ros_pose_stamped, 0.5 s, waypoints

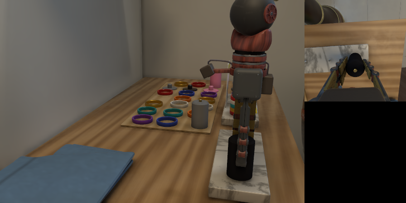R 431 395 90, 0 0 -100, 11 99 0, 52. Base. Camera 506 1030 372, 17 -95 -27, -98 -18 -1
pose: {position: {x: 0.4312, y: 0.3952, z: 0.0897}, orientation: {x: 0.055, y: 0.998, z: 0.001, w: 0.002}}
gripper: {position: 0.0522}
base: {forward: 0.0000, left: 0.0000, turn_left: 0.000}

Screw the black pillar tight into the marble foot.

pose: {position: {x: 0.4313, y: 0.3941, z: 0.0886}, orientation: {x: 0.567, y: 0.824, z: -0.001, w: 0.002}}
gripper: {position: 0.0446}
base: {forward: 0.0001, left: -0.0002, turn_left: 0.000}
